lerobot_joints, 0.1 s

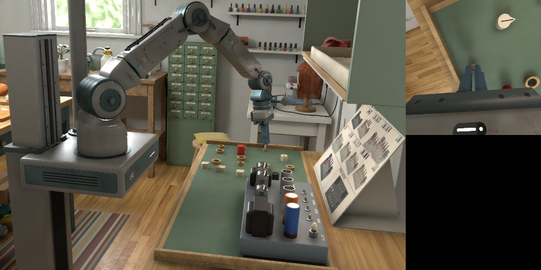R joints -49 49 -9 84 -3 42 59, 530 401 52, 17 -4 -98, -24 -97 0, 5. Torso joints 568. Base. Camera 545 -1118 496, -16 95 -28, 98 17 4
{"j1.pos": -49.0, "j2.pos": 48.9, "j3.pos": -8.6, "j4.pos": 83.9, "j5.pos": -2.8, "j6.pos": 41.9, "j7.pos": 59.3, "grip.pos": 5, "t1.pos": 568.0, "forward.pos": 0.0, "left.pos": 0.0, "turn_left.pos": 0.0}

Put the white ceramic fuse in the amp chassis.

{"j1.pos": -47.7, "j2.pos": 43.8, "j3.pos": -8.7, "j4.pos": 85.4, "j5.pos": -3.0, "j6.pos": 45.3, "j7.pos": 57.5, "grip.pos": 0, "t1.pos": 568.2, "forward.pos": 0.0, "left.pos": 0.0, "turn_left.pos": 0.0}
